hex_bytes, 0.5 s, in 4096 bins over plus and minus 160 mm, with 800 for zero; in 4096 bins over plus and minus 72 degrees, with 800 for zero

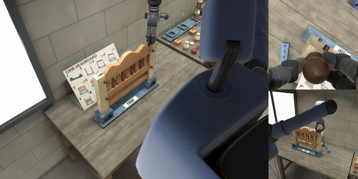R 115 765 1128, 1 100 -2, -25 -1 -97, 23, tips 0 -22 176, 15 23 177, -15 23 177. Base. Camera 1889, 1 74 68, 100 -1 0

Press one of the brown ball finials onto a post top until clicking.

802807894800800800F29800800800800800800800800800800800800
